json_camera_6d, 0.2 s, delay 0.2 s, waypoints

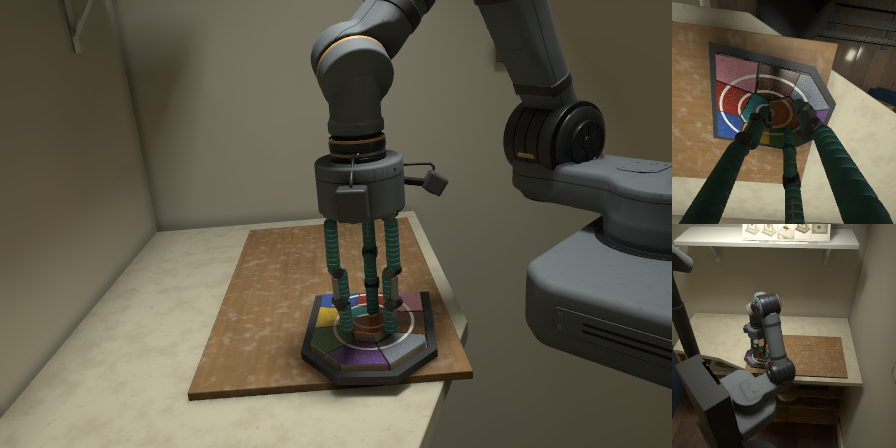R 42 112 697, 8 94 32, 76 15 -63, 45. Base. Camera 1243, -8 -94 -33
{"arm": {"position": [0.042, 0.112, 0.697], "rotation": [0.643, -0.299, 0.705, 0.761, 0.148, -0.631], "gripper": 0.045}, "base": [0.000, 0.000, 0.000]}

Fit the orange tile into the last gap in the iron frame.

{"arm": {"position": [0.042, 0.120, 0.700], "rotation": [0.648, -0.303, 0.698, 0.757, 0.157, -0.634], "gripper": 0.041}, "base": [-0.001, 0.000, 0.000]}
